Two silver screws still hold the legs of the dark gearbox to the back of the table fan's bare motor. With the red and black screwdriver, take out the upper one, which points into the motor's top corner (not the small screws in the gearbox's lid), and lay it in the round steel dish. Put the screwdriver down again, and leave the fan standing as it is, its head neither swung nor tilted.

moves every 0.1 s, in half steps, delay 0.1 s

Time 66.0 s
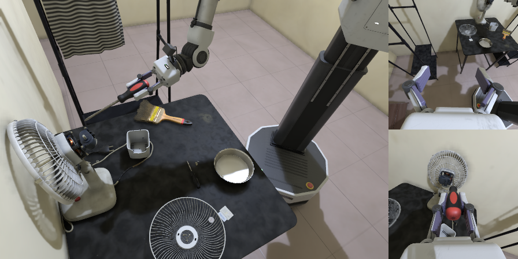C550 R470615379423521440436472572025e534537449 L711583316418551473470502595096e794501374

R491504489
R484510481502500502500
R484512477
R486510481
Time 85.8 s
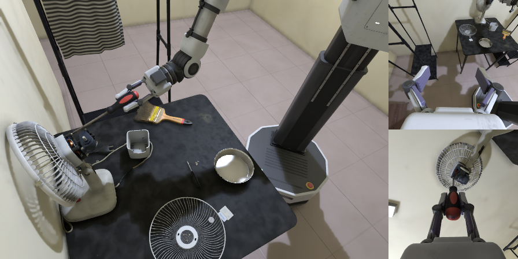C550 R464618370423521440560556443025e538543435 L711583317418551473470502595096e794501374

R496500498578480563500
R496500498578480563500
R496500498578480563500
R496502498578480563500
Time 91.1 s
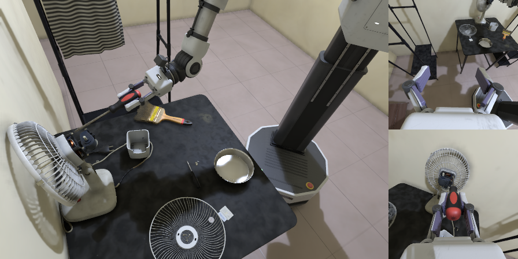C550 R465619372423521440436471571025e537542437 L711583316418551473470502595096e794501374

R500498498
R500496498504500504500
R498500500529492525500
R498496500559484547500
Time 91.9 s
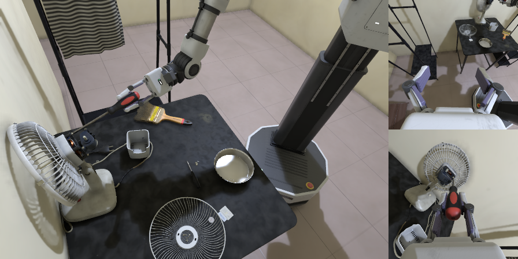C550 R464619371422521440450422538025e538543435 L711583317418551473470502595096e794501374

R498498500578478563500
R496498500578478563500
R498496498580478563500
R498494498580478563500
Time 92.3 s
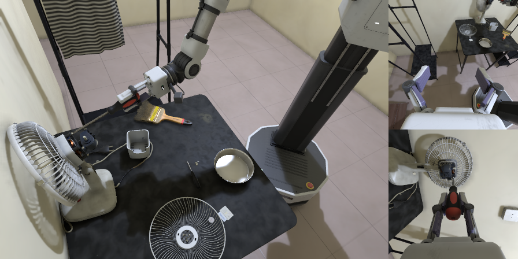C550 R464619371423521440488402482025e538543435 L711583317418551473470502595096e794501374

R498496498578478563500
R498498498578478563500
R498498498578478563500
R498498498578478563500
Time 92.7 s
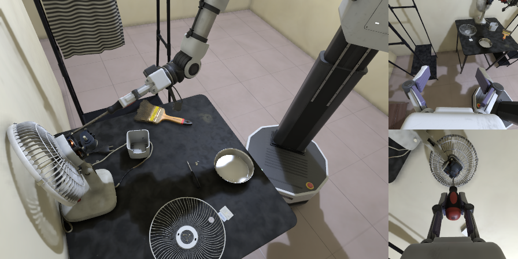C550 R464619371423521440532432435025e538543436 L711583316418551473470502595096e794501374

R498496496580478563500
R498498496581478565500
R498498498578478563500
R500498498578478563500
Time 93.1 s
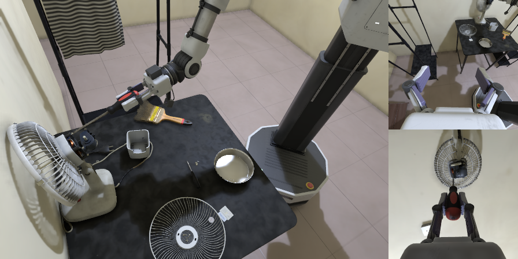C550 R464618371423521440560494420025e538542435 L711583317418551473470502595096e794501374

R498496496580478563500
R498498496580478563500
R498500498578478563500
R500500498578478563500
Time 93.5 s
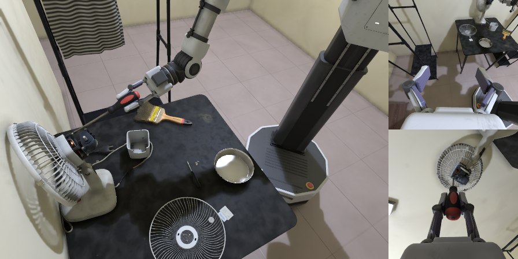C550 R464618370423522441558560446025e538542435 L711583317418551473470502595096e794501374

R500500498581478565500
R498500498578478563500
R496498500580476563500
R498498498580478563500
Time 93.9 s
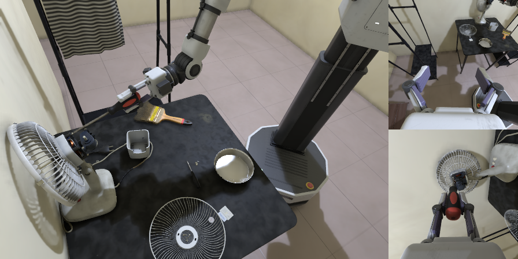C550 R464619370422521441527596498025e538543435 L711583316418551473470502595096e794501374

R498500500578478563500
R498500498578478563500
R498498498580478563500
R498500498574480559500
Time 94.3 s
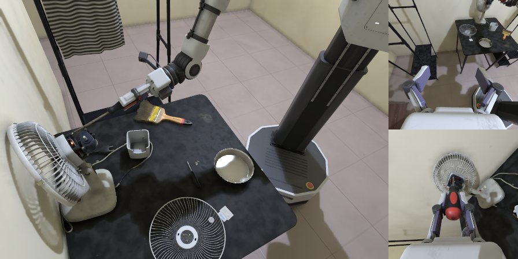C550 R464619371423521440483584552025e538543435 L711583316418551473470502595096e794501374

R498500500548486540500
R498498498520494516500
hold
R498498498
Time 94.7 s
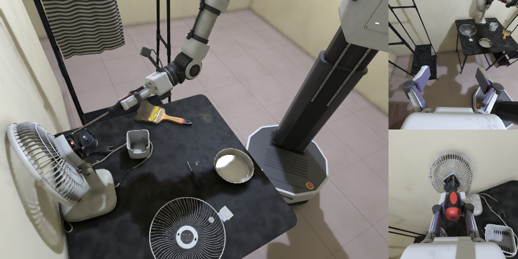C550 R464619371422521440458553574025e538543435 L711583316418551473470502595096e794501374

hold
R504498504
R509496507
R511494511481504486500
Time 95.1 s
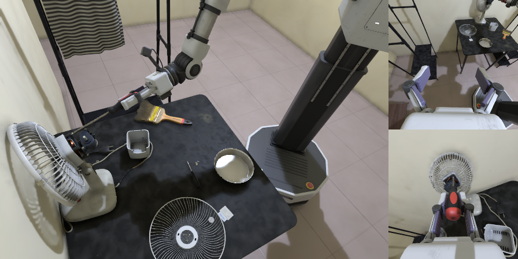C550 R465619371422521441458552574025e538542435 L711583316418551473470502595096e794501374

R507492507446514459500
R506494503418522438500
R502494502409524428500
R502496502409524428500
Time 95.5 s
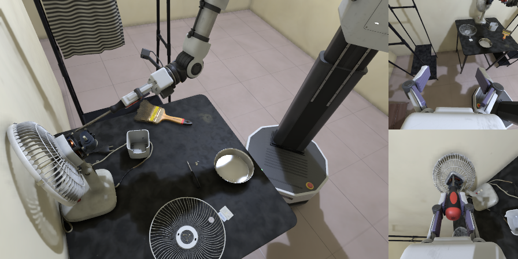C550 R466618371423521440486586548025e538542436 L711583317418551473470502595096e794501374

R500496502409524428500
R502496502409524428500
R504496502407526429500
R504496502407526429500
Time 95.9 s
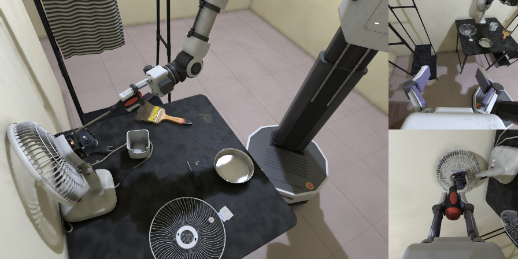C550 R466618371423521440536592486025e538541437 L711583316418551473470502595096e794501374

R500496504409524428500
R500496502409524428500
R500496504409524428500
R502494504409524428500
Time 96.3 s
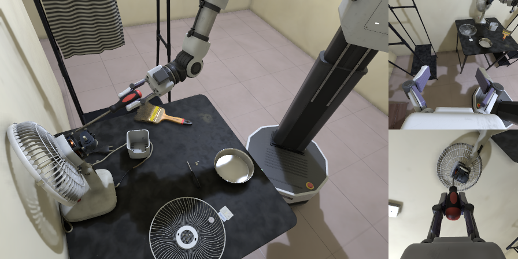C550 R465618371423521440563537432025e538541437 L711583316418551473470502595096e794501374

R500494504409524428500
R500498504407524429500
R502498502407526429500
R504498500409526430500
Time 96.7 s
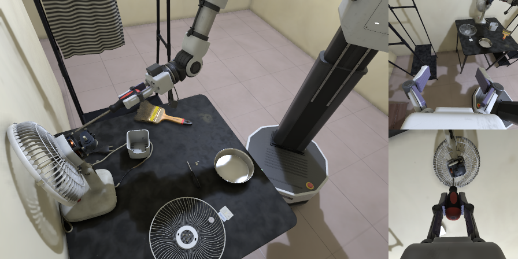C550 R465618372423521440549458423025e537541438 L711583316418551473470502595096e794501374

R502496502409524428500
R502496504409524428500
R502498504409524428500
R504500502407526429500
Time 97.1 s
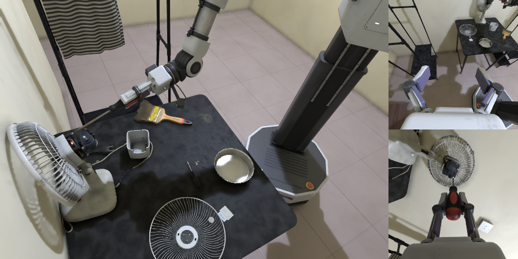C550 R465618372423521440502407464025e537541438 L711583316418551473470502595096e794501374

R502500504407524429500
R502498502407524429500
R500496502409524428500
R504496500409526428500
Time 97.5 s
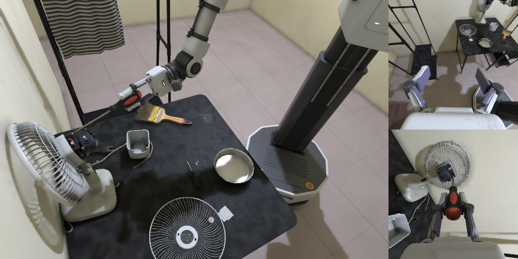C550 R465619372423521440455416529025e537542437 L711583316418551473470502595096e794501374

R504498502407526429500
R504500502426520445500
R502496502463510471500
R502496502489502491500
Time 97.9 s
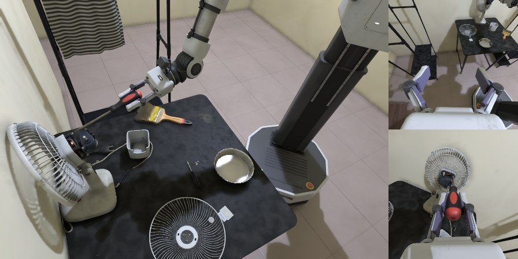C550 R465619372422520440437470571025e538542437 L711583316418551473470502595096e794501374

R502496502498500498500
hold
R502496502
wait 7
R500498500
R498498500
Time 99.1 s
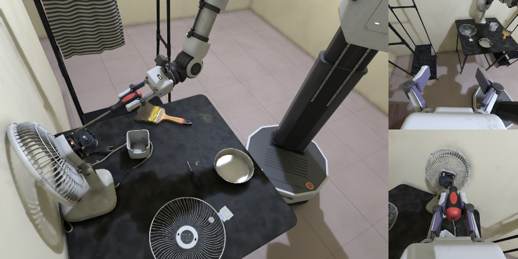C550 R465619372423521440437472572025e538542437 L711583316418551473470502595096e794501374

R498498498
hold
R500498498502500504500
R498496500528492521500
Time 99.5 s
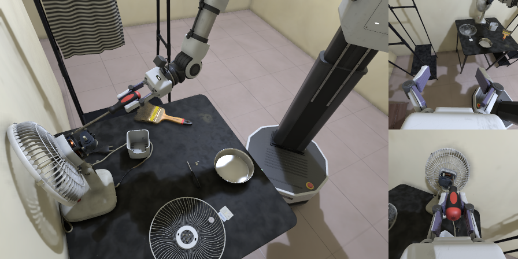C550 R465619371423521440437472572025e538542436 L711583316418551473470502595096e794501374

R496498500557484545500
R498498500574480559500
R498498498578480563500
R498498498578480563500
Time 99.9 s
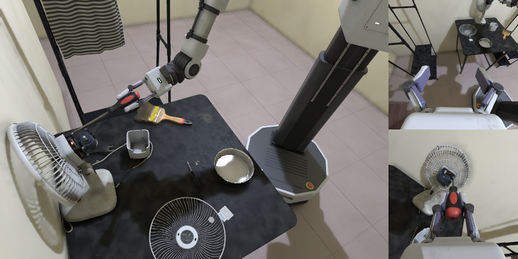C550 R464619371423521440443436551025e538543435 L711583317418551473470502595096e794501374

R496496500580478563500
R498496498580478563500
R496498500578478563500
R498498498578478563500
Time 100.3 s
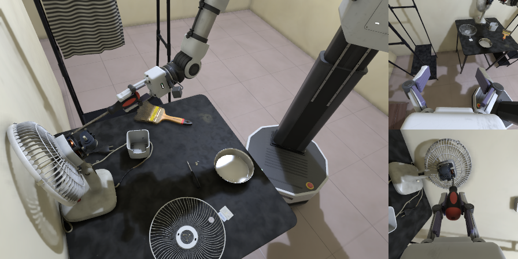C550 R464619371423521440475403498025e538543436 L711583316418551473470502595096e794501374

R496498498578478563500
R500498498578480563500
R498498498578478563500
R498496498580478563500
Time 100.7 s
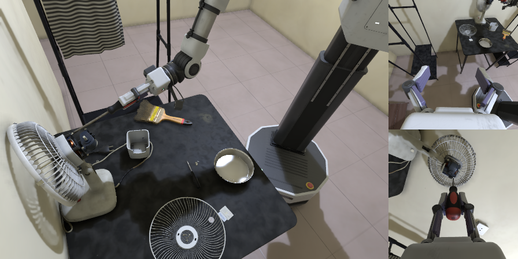C550 R464619371423521440520418446025e538543435 L711583317418551473470502595096e794501374

R498496498580478563500
R498496496580478563500
R498498498578478563500
R498500498578478563500
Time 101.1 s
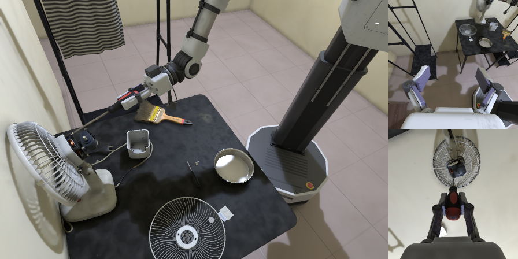C550 R464618371423521440555474420025e538542436 L711583317418551473470502595096e794501374

R498500498578478563500
R498498496580478563500
R498498498580478563500
R498500498578478563500
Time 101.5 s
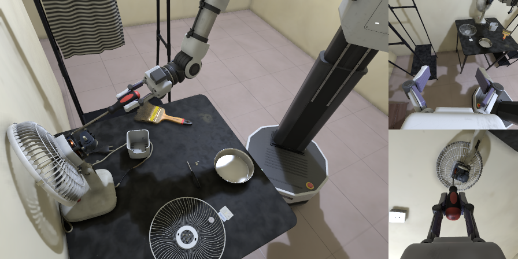C550 R464618371423521440562543435025e538542435 L711583316418551473470502595096e794501374

R498500498578478563500
R498500498578478563500
R498498498580478563500
R498498498580478563500
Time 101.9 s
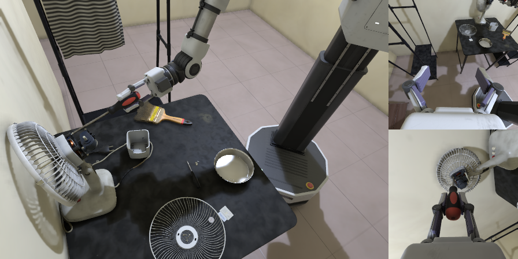C550 R464619371423521440539590481025e538542435 L711583316418551473470502595096e794501374

R498500498581478565500
R498500498578478563500
R498500498578478563500
R498500500578478563500
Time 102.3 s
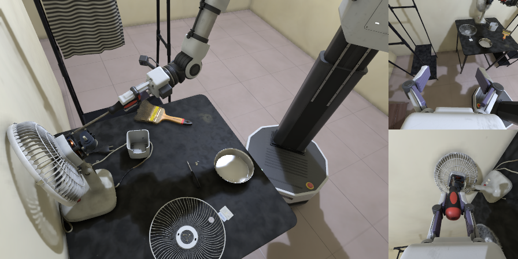C550 R465619371423521440496592538025e538543435 L711583316418551473470502595096e794501374

R496500500576478561500
R498502498550486541500
R498500498522494518500
hold
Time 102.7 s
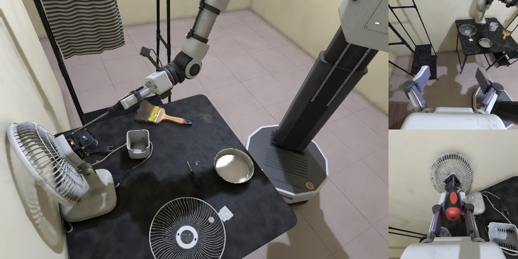C550 R465619371423521440459556572025e538543435 L711583317418551473470502595096e794501374

hold
hold
R507496505
R511494509493502495500
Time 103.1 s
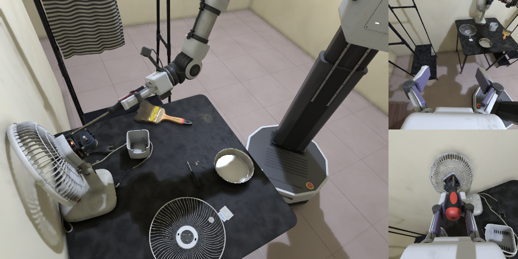C550 R465619371423521440458554573025e538543435 L711583316418551473470502595096e794501374

R511494507465510473500
R507494505433518448500
R502494504415522434500
R504496502411524432500
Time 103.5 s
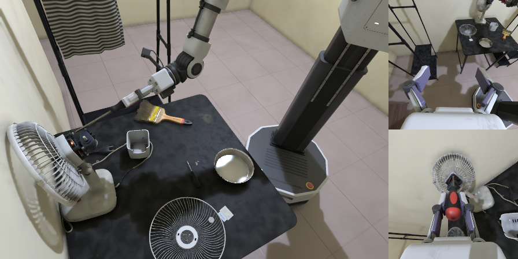C550 R466619372423521440480581555025e538541437 L711583316418551473470502595096e794501374

R502494502411524430500
R502498500411524432500
R502498502411524432500
R502496502411524430500
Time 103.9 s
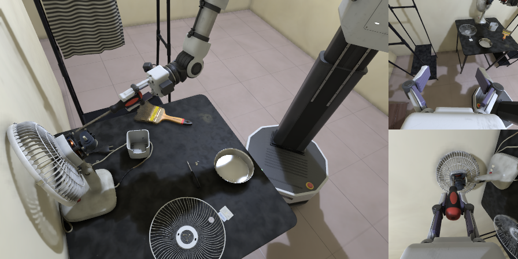C550 R466619371422521440529596496025e538541437 L711583316418551473470502595096e794501374

R500494504411522430500
R502494502411524430500
R502494504411524430500
R502496502409524430500
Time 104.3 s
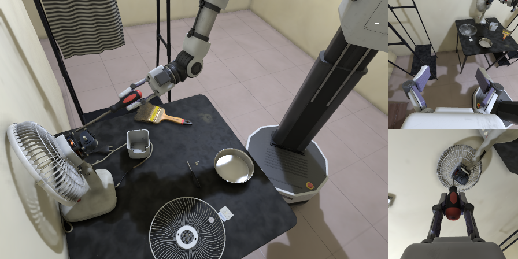C550 R466618372423521440561551439025e538541437 L711583317418551473470502595096e794501374

R500496504411524430500
R502496502411524430500
R502496504411524430500
R502500504409524432500
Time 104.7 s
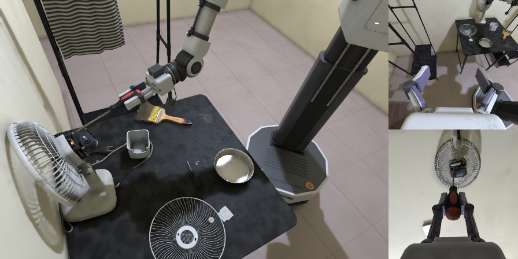C550 R466618372423521440555475420025e537541437 L711583316418551473470502595096e794501374

R502500502409524432500
R502496502411524430500
R502496502411524430500
R502496504411524430500
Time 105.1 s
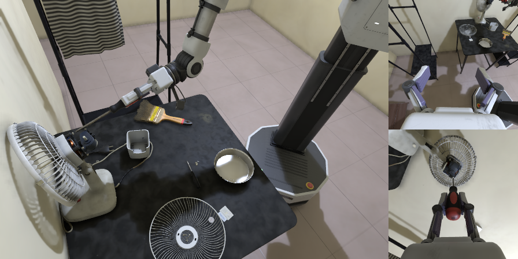C550 R465618372423521440514414451025e537541437 L711583316418551473470502595096e794501374

R502498502409524430500
R502496502411524430500
R502498502411524432500
R502498502411524432500
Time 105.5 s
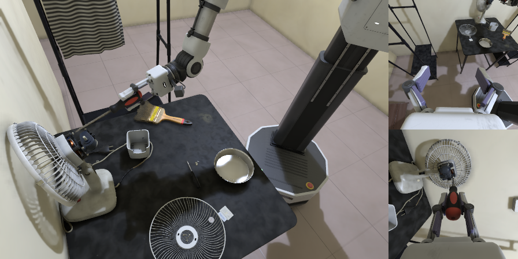C550 R465618372423521440465407512025e537541437 L711583316418551473470502595096e794501374

R502500502409524430500
R502500502413522434500
R504498502433518448500
R504496502457512466500
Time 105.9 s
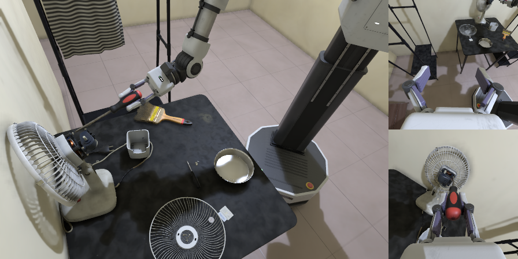C550 R465619372423521440438455564025e537542437 L711583316418551473470502595096e794501374

R502496502478506484500
hold
hold
R502496502500500500500
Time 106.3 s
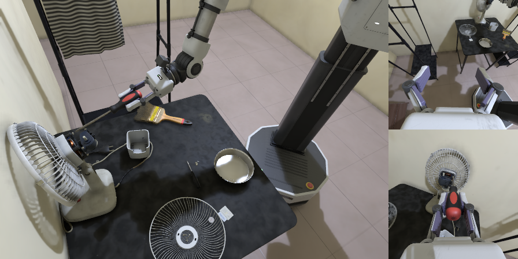C550 R465619372423521440437471572025e538542437 L711583316418551473470502595096e794501374

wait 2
R502498500
R500498500
R498498498
hold
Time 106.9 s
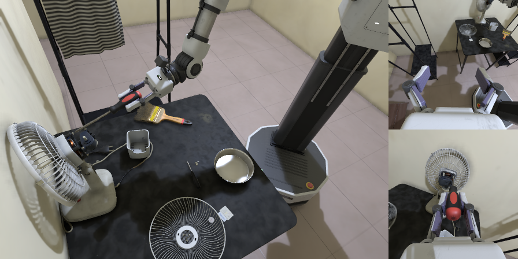C550 R465619372423521440437471572025e538542436 L711583316418551473470502595096e794501374

R500498498
R498498500515496513500
R498496500546488536500
R498496500569482554500
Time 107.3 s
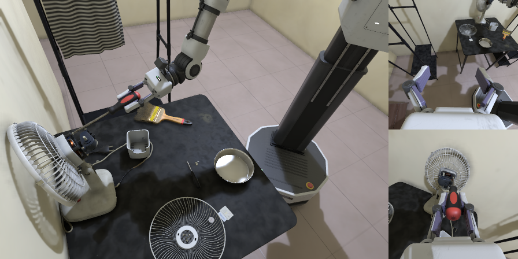C550 R464619371423520440437463568025e538543435 L711583316418551473470502595096e794501374

R496496500578478561500
R498496500580478563500
R498496498580478563500
R498498500578478563500
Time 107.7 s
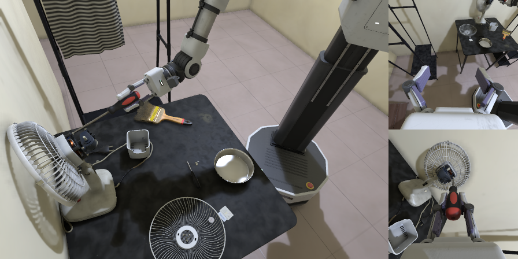C550 R464619371423521440457413525025e538543436 L711583317418551473470502595096e794501374

R498498498578478563500
R498498498581478565500
R498496498580478563500
R498498498578478563500
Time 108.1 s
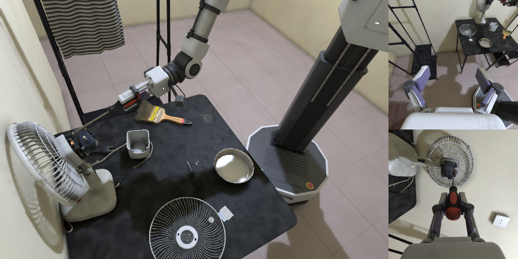C550 R464619371422521440499405468025e538543435 L711583317418551473470502595096e794501374

R498498498578478563500
R498496498580478563500
R498496498580478563500
R498498496580478563500
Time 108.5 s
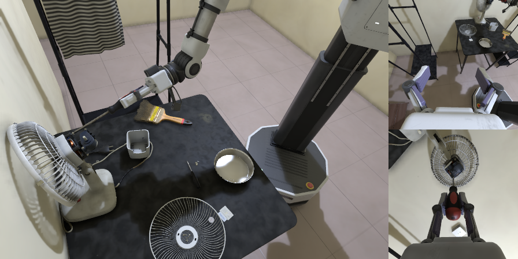C550 R464618371423521440541444428025e538542436 L711583316418551473470502595096e794501374

R500498496580478563500
R498500498578478563500
R500500498578478563500
R498498496580478563500
